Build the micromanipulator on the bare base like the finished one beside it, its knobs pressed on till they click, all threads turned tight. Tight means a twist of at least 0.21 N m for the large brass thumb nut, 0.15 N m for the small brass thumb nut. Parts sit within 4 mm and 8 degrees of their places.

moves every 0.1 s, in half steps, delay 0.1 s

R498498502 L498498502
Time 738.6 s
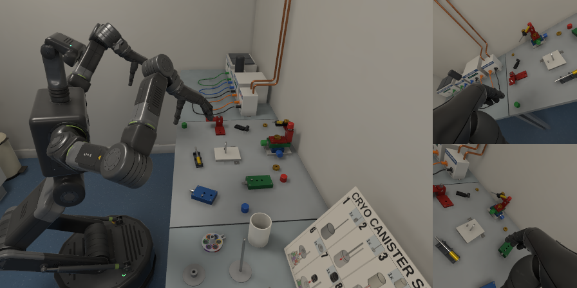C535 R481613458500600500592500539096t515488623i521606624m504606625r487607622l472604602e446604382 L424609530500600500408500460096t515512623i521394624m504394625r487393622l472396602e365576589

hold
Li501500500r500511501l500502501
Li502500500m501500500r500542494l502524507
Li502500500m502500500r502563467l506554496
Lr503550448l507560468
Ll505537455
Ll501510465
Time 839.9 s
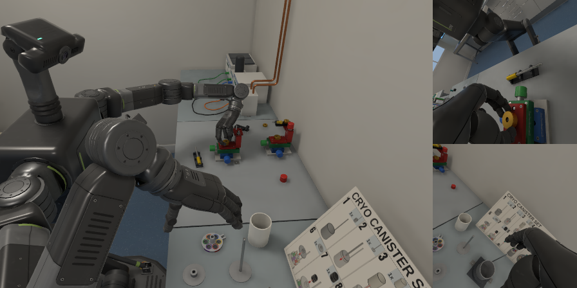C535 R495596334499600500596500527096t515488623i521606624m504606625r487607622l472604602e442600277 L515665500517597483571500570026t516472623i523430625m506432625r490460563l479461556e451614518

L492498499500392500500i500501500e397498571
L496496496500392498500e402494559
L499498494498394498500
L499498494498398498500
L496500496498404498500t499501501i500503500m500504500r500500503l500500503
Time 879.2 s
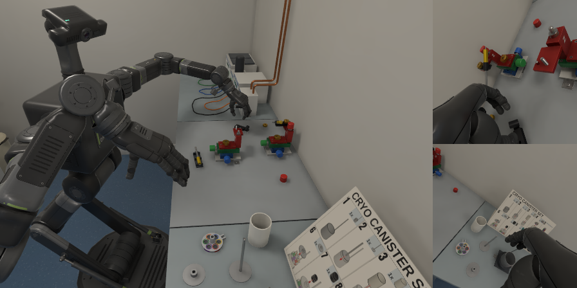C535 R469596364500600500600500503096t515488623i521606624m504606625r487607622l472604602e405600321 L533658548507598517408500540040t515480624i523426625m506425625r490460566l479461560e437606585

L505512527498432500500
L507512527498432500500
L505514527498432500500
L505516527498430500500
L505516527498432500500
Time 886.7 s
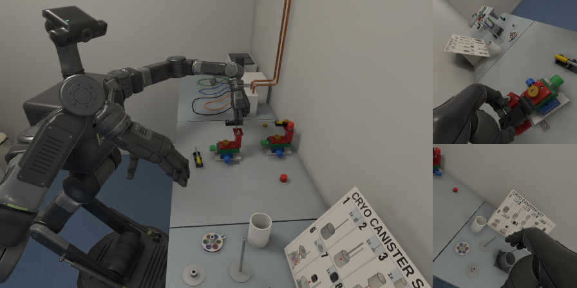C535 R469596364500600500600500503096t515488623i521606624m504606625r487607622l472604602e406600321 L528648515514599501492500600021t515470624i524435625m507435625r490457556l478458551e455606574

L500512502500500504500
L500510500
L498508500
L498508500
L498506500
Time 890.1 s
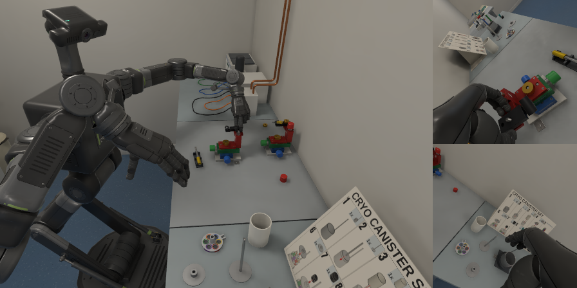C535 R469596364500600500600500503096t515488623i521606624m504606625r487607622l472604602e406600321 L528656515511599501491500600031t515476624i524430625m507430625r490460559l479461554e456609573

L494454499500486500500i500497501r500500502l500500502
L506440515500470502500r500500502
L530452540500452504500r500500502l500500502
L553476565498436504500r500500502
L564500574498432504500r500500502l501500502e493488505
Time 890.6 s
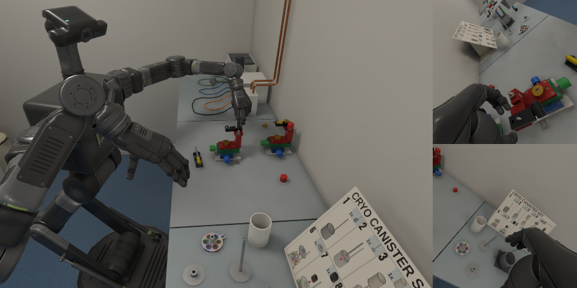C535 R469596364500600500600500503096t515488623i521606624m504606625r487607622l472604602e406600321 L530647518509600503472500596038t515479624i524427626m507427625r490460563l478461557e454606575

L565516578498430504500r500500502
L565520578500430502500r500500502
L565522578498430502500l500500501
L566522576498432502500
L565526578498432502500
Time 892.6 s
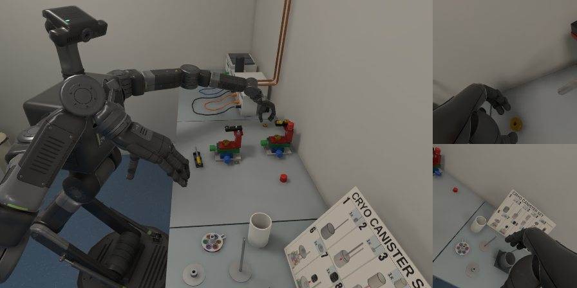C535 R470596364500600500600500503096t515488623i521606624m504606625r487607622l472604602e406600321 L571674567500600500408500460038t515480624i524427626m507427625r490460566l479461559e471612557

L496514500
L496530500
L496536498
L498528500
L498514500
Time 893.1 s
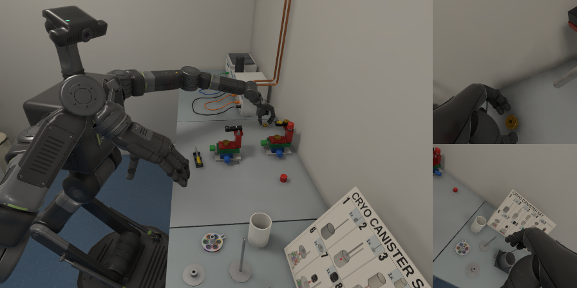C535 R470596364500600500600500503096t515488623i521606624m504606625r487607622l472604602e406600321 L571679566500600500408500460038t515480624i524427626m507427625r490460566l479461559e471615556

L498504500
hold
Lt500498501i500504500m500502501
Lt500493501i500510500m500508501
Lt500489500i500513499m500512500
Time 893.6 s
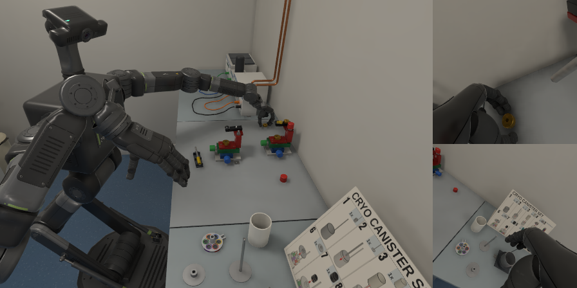C535 R470596364500600500600500503096t515488623i521606624m504606625r487607622l472604602e406600321 L571681567500600500408500460035t515479624i524430626m507428625r490460566l479461559e471616555

Lt500488500i500507500m500512500
Lt500495500i499505500m500506500
Lt500497499i499502499m500501499
Lt501490496i499506498m499504497r500499498l500499498
Lt501485495i499507497m499506496r500500497l501500497
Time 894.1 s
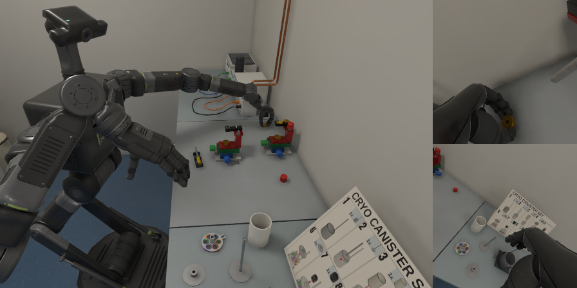C535 R470596364500600500600500503096t515488623i521606624m504606625r487607622l472604602e406600321 L571681566500600500408500460019t515472625i524439626m507437626r490460566l479461559e471616555

Lr500500497l501499497
Lt501486496i498508498m500507498r500500497l501499497
Lt501485496m500507498r500500497
Lr500500497l500500498
Li499509497m500508497r500500497l500500498
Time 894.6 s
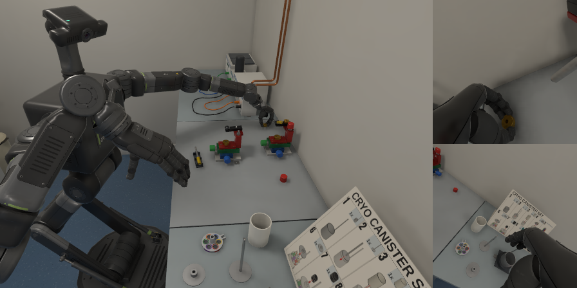C535 R470596364500600500600500503096t515488623i521606624m504606625r487607622l472604602e406600321 L571681566500600500408500460017t515470624i523439626m506438625r490460561l479460555e471616555

Lt502484495l500500498
L498482498500496500500r500499498l500499498
L496454498500490500500t502483495r500499498
L489422489500480500500i498509497l500499499e494452519
L475400473500468500500t502482495r499499499l500499499
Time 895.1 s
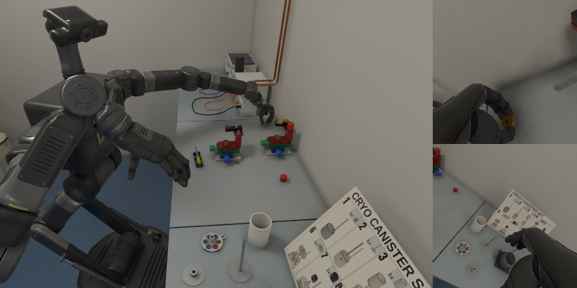C535 R470596364500600500600500503096t515488623i521606624m504606625r487607622l472604602e406600321 L571676566500600500410500456016t515470624i524440625m506438625r490459557l479459552e471614556

L456400449500460500500t502481494i498510497m499509496
L438414428500456500500m499510496r500499499
L425434415500456502500r500498499
L418450406500456502500i498510496
L415458401500456502500e505474493
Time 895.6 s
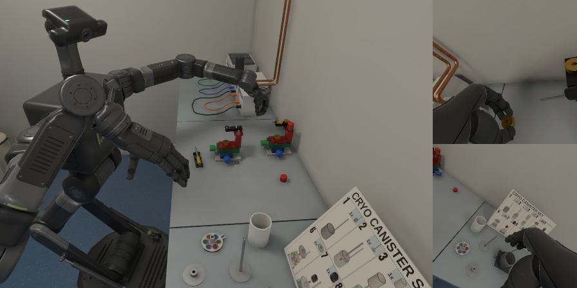C535 R469596364500600500600500503096t515488623i521606624m504606625r487607622l472604602e406600321 L558656551501600500431500428016t515470624i524440626m506438625r490457556l478458551e466602563

L415462401500456502500e514476482
L415462401500456502500e524478469
L415466401500456504500e529484461
L421466404500458502500e529474455
Re500500500 L427480415500464504500e526464453
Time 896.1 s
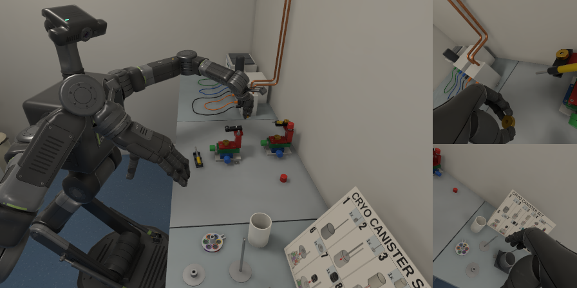C535 R470596364500600500600500503096t515488623i521606624m504606625r487607622l472604602e405600321 L537646526501600500463501407016t515470624i524440625m506439625r490457556l478458551e469596559

L445492435500470502500e519458458
L462518459500478504500e516474466
L478524477500486502500e511486477
L491516493
hold
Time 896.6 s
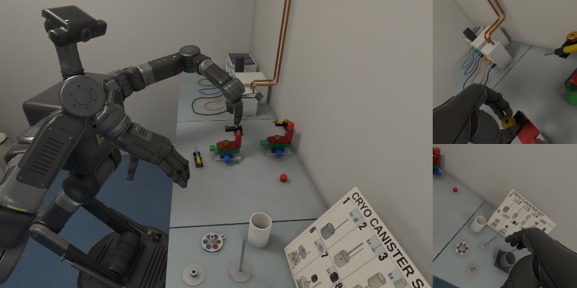C535 R470596364500600501600500503096t515488623i521606624m504606625r487607622l472604602e406600321 L527648514500600501482501402016t515470624i524440625m506439625r490457556l478458551e474589550

hold
hold
L500502502500500498500
L500508504500500496500e498496502
L499510506e498490500
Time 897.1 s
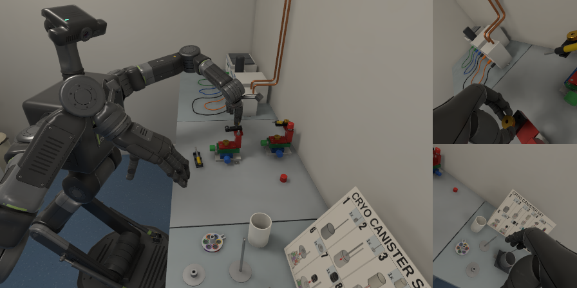C535 R470596364500600500600500503096t515488623i521606624m504606625r487607622l472604602e405600321 L527649515501600501482501402016t515470624i524440625m506439625r490457556l478458551e474589550

L498508504e498488498
L498504502e500492496
L498506502
L498500500
L498502502
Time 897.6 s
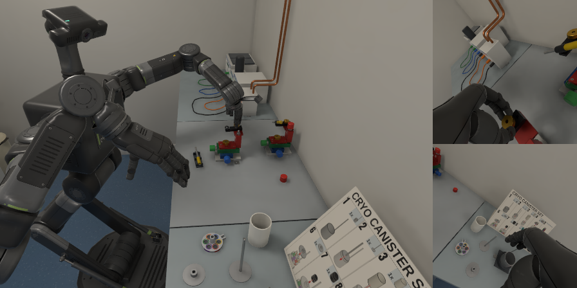C535 R470596364500600500600500503096t515488623i521606624m504606625r487607622l472604602e406600321 L527651515502600501482501402016t515470624i524440625m506439625r490457556l478458551e474587550

hold
Lt501481493m500509496
hold
hold
hold
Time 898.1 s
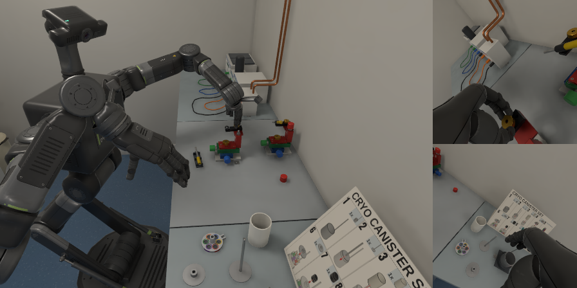C535 R470596364500600500600500503096t515488623i521606624m504606625r487607622l472604602e406600321 L527651515502600501482501402016t515470624i524440625m506438625r490457556l478458551e474588550

hold
L498498502
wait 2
L498500502
L498504502500508498500t501482494
L498504502500546498500
L496500502500588500500t501483495m500508497
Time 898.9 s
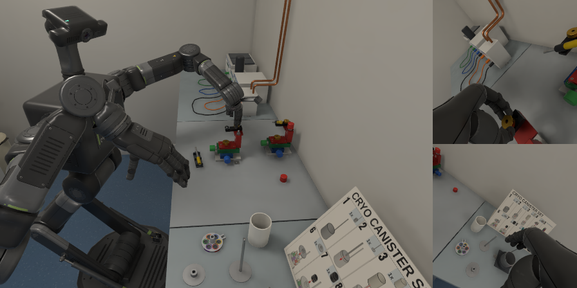C535 R470596364500600500600500503096t515488623i521606624m504606625r487607622l472604602e406600321 L527652515502600501481502402016t514470624i524440625m506439625r490457556l478458551e473588550

L496500502500612500500e440498582
L496502502498618500500
L496502502498620500500
L496500502498620500500e420526579
L496500502500612498500t501484495
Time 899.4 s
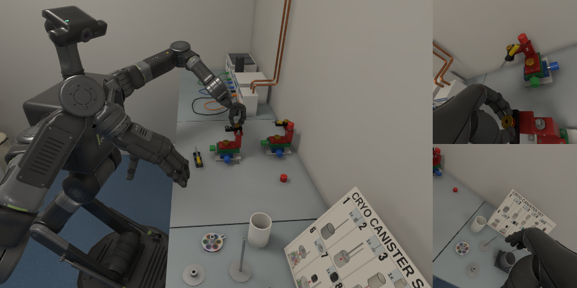C535 R469596364500600501600500503096t515488623i521606624m504606625r487607622l472604602e406600321 L527652515502600499412501452016t515470624i524440625m506438625r490457556l478458551e459590568

L494502501498600498500m500507497
L494502501498590500500
L496502502498586500500t501484495m500508496
L496502502500582500500t501483495i498511496m500510496e487508509
L496500502500578500500t501482495
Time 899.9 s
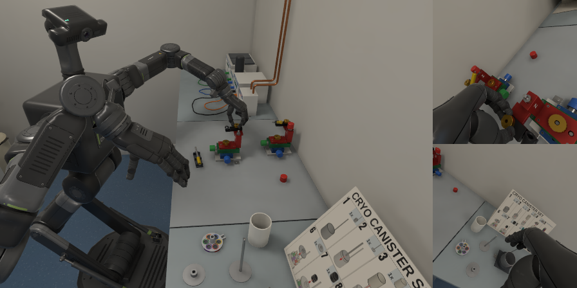C535 R470596364500600500600500503096t515488623i521606624m504606625r487607622l472604602e405600321 L527652515500600497406501535016t514469624i524439625m506438625r490457556l478458551e447595579

L498500502500578500500
Re500500502 L498500502498578500500e521530490
L498500502498584500500t501489497i498507498m500506498e535544480
Re498498500 L498502504498596500500t500498500i500501500m500501500
L498500502498584500500t500501500i500499500m500499500e551524462
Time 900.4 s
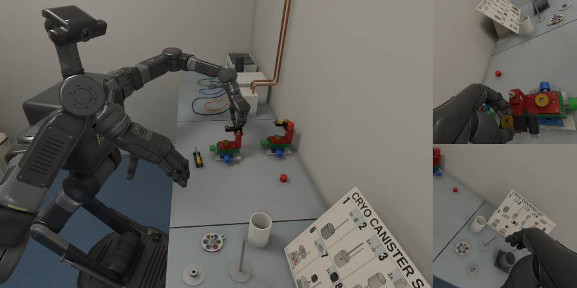C535 R469596364500600500600500503096t515488623i521606624m504606625r487607622l472604602e406601321 L526652515498600498449501586016t514469624i524439625m506437625r490457556l478458551e451600577

L498494502502514498500t500502500i500499500m500499500
L498492504506442499500t500502499i500498499m500498499
L496490504506410497500t500502500i500498500m500498500
L496492502502410498500t500502500i500498500m500497500
L498496500500414498500m500499499
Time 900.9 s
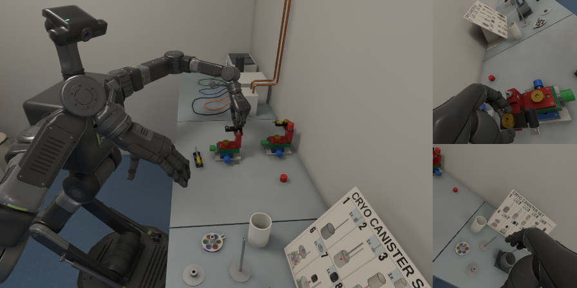C535 R470596364500600500600500503096t515488623i521606624m504606625r487607622l472604602e405600321 L526651516498600500456499590023t514472624i525435625m507434626r490457556l478458551e450601577

L500498498500414500500i499499499
L500498498500414500500i499500499e500486502
L500498498500412500500
L500498500500406500500e531482479
L500498498500398500500i500501500
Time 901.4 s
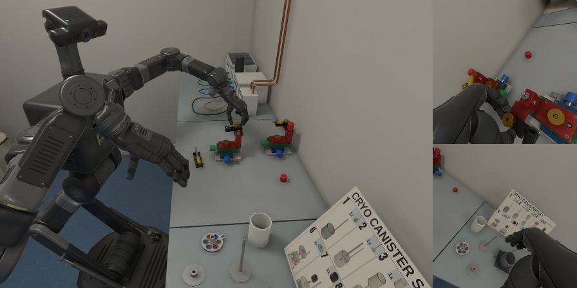C535 R469596364500600500600500503096t515488623i521606624m504606625r487607622l472604602e406600321 L526651516499600500407499536026t514473624i524433625m507432625r490457556l478458551e448599579

L500498498502390498500i500502500
L500500498502384500500e576482434
L500498498502382500500
L500498498502380500500t501498500i499499500m500502500r500503510l501503509e576484416
L500502498502382502500t501497500m500504500
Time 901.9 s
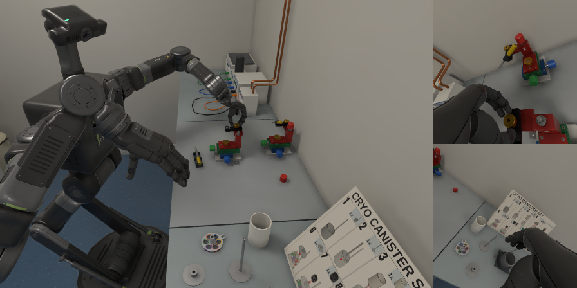C535 R469596364500600500600500503096t515488623i521606624m504606625r487607622l472604602e405600321 L526651515500600500421499439026t514473624i524434625m507432625r490457556l478458551e463594566

Re502500500 L500504498500396502500t501500500i500499500m500499500e554474420
L498502500500472502500t501496499i500503500m500501500r500500502l500500501e514462469
L498498502500556500500t501489497i499507499m499504499r500500498l500499498
L493500505500606500500t502482495i499510498m499508498r500500497l501500497
L493498505498618500500t500502500i500499500m500499500r500500501l500500501
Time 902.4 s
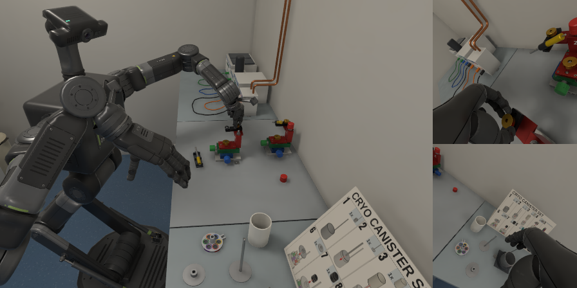C535 R470596363500600501600500503096t515488623i521606624m504606625r487607622l472604602e406600321 L527652515499600500455500411019t516469623i524436625m506434625r490460565l479461559e470589556

L495498505498620500500t499496499i500503499m500502499r500500501l500500501
L498498504498620500500t498488497i499508498m500506498r500499498l500499498
L498498502498612500500t499484495i498510497m500507497r500500497e428518562
L498498502498604498500t500484495i498511497m500507498r500500497
L498498502498598498500r500500497l501499498
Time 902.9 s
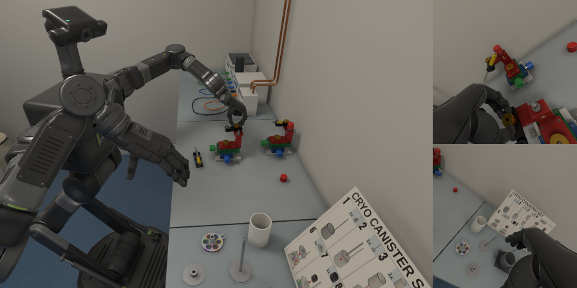C535 R469596364500600500600500503096t515488623i521606624m504606625r487607622l472604602e406600321 L526652515498600501401498490017t516467623i524435625m506436624r490459562l479460557e453594575

L498498502498590500500t500486496l501499498
L500498502498584500500t500488496i499510497r500500497l500499498
L500498500498582500500t501489497i499509498r500499497l500500498
L500498500498582500500t501491497i499507498m500506498l500500498
L500498500498584500500t501493498i499506499m500505499
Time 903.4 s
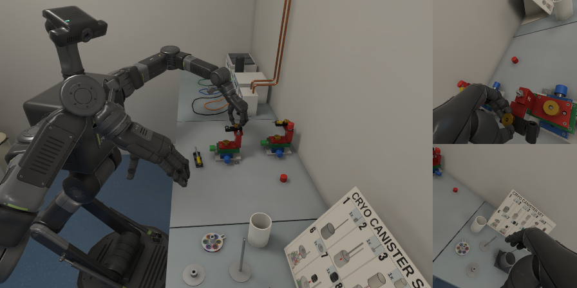C535 R470596364500600500600500503096t515488623i521606624m504606625r487607622l472604602e406600321 L526652516499600501422499562017t515467623i524435625m506436625r490459558l479459553e447597579

L500498502498592500500t500497499i499502499m500502499r500501500e541534473
L500498502498602500500t500499500i500499500m500499500r500501501l500500501
L498500500498580500500t500501500i500499500m500499500
L498498498498542498500t500501500i500499500m500498500
Lt500502500i500498500m500498500
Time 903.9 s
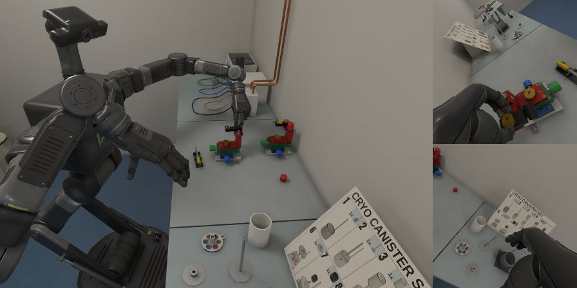C535 R470596364500600500600500503096t515488623i521606624m504606625r487607622l472604602e406600321 L527652516499600500486500599020t515469624i524434625m506434625r490460558l478459553e457603572

hold
Li500499500m500500499
L498498502502488500500t500501500m500501500r500500501l500500501
L500496500502450500500t500502500m501500500r500500503l501502503
L498492500502416500500t500503500r500500504
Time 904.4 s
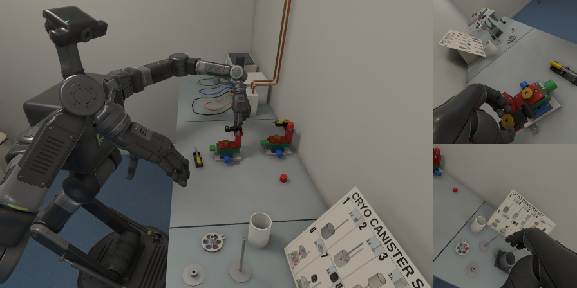C535 R469596364500600500600500503096t515488623i521606624m504606625r487607622l472604602e406600321 L526652516499600500489500599023t515471624i524432625m506433624r490459559l478459553e458603572

L496492500500404498500r500500504l501501503
L496494498500406498500r499499503l500500502e463484526
L498498498500412500500m500499501r500500502l500500502
L498498498500414500500r500500502l500500502
L500498498500414500500
